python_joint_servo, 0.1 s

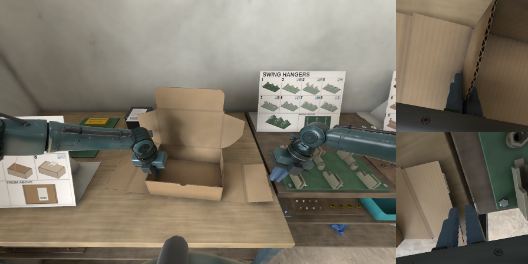R joints 79 69 -100 101 92 -62 43, 429 -328 47, 4 22 -98, -22 -95 -22, 12. L joints 91 22 -121 84 82 -51 55, 531 104 17, 21 -5 -98, -22 -97 0, 2. Torso joints 423. Base. Camera 112 -11 542, 77 -9 -63, -12 -99 0
right.servo_j([1.379, 1.211, -1.747, 1.767, 1.606, -1.086, 0.744])
right.gripper.move(0.012)
left.servo_j([1.582, 0.388, -2.115, 1.470, 1.437, -0.894, 0.951])
left.gripper.move(0.002)
torso.move(0.423)
base.move(0.000, 0.000, 0.000)

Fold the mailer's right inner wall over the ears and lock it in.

right.servo_j([1.293, 1.239, -1.726, 1.697, 1.746, -0.961, 0.568])
right.gripper.move(0.007)
left.servo_j([1.562, 0.385, -2.125, 1.457, 1.421, -0.874, 0.953])
left.gripper.move(0.000)
base.move(0.000, 0.000, 0.001)
